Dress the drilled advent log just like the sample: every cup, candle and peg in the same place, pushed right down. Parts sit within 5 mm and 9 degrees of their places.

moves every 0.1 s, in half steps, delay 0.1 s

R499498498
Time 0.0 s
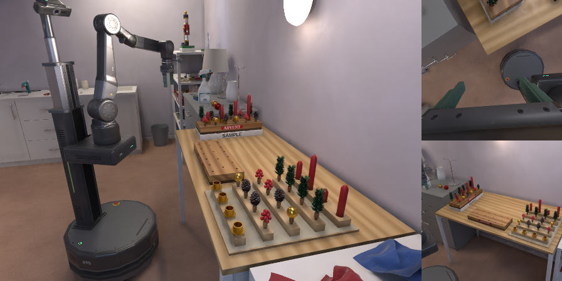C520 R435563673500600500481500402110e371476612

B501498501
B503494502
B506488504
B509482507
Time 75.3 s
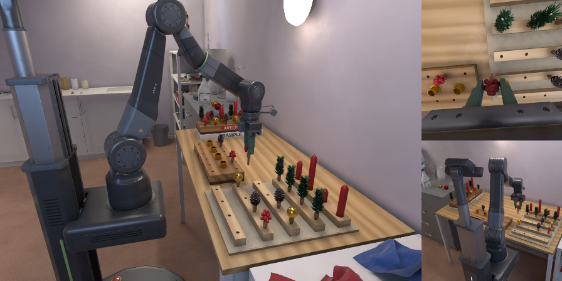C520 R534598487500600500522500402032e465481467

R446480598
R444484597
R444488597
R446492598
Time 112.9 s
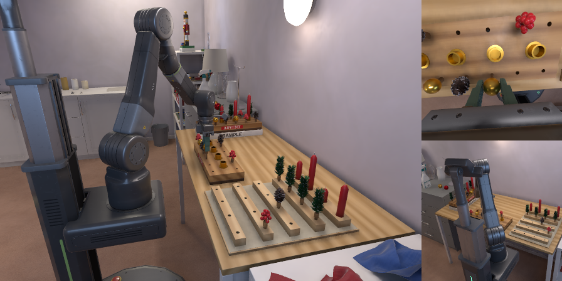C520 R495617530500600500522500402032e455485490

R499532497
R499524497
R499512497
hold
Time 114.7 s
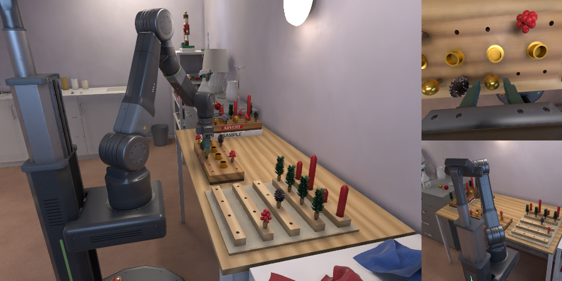C520 R496614530500600500522500402046e453483486

R518438446
R529456420
R534476405
R537490395
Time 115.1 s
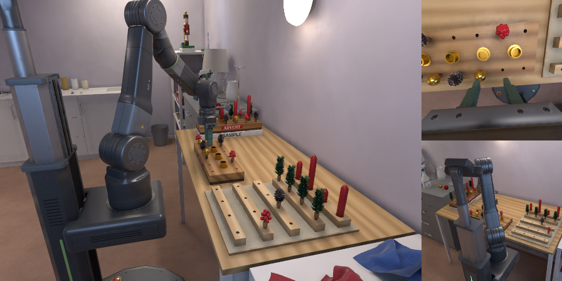C520 R500603517500600500522500402046e450478473

R538496394
R538498394
R539498394
R538498394
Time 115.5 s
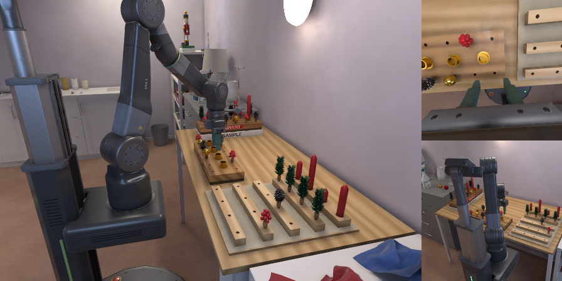C520 R508602495500600501522501402046e451477464

R539498394
R539500394
R539500392
R539500392
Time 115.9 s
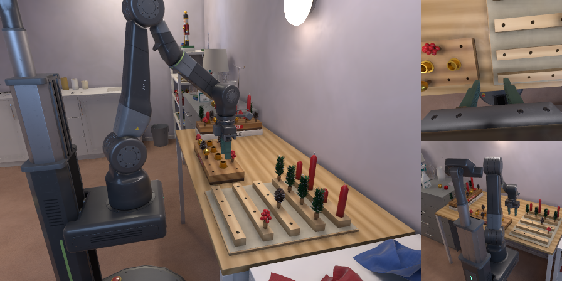C520 R516601473500600501522501402046e454476457

R539498394
R539498394
R539498394
R539500394
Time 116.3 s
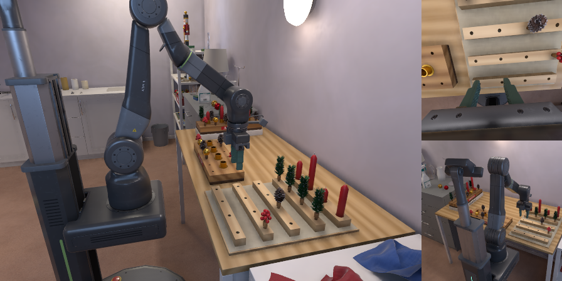C520 R525601450500600501522501402046e460477451

R539500394
R540498393
R539500394
R535510403
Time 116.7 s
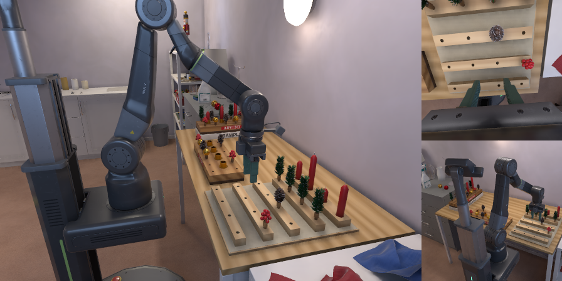C520 R533601428500600501522501402046e468480444

R530520417
R523532436
R516538454
R508536475
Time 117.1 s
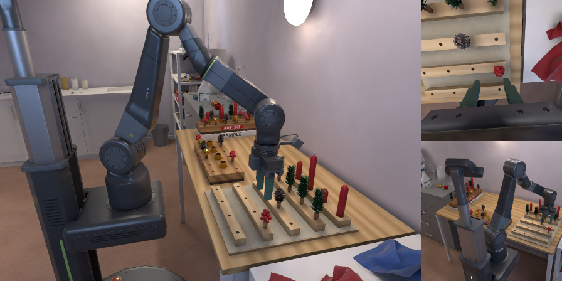C520 R539606411500600501522501402046e478484438

R504526488
R499514497
hold
hold
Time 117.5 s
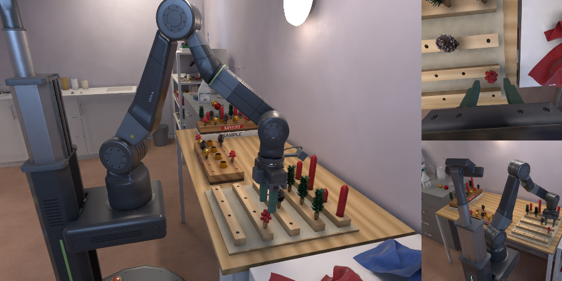C520 R540611409500600500522500402046e481486436

hold
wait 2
R498498504
hold
hold
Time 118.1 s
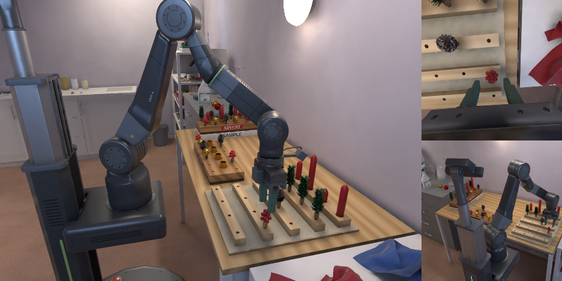C520 R540611409500600500522500402046e481486437

hold
R497514501500500500497
R497532501
R497544501
R497546501500500500497
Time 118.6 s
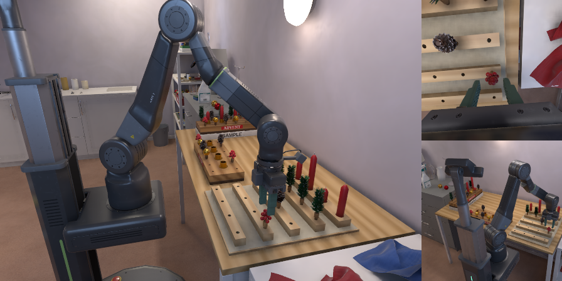C520 R540615409500600500522500402043e485488436

R497536501
R499522502500500500497
R499510502
R497502501500500500497
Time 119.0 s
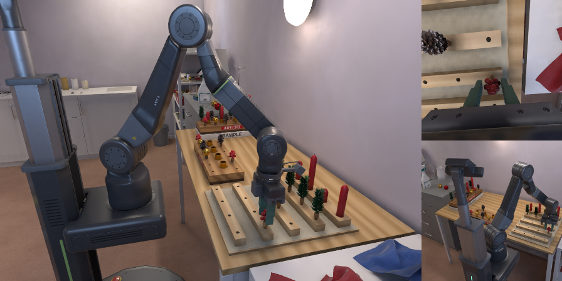C520 R540623410500600500522500402037e489491435

hold
R498498499500500500497
hold
R499498502500500500497
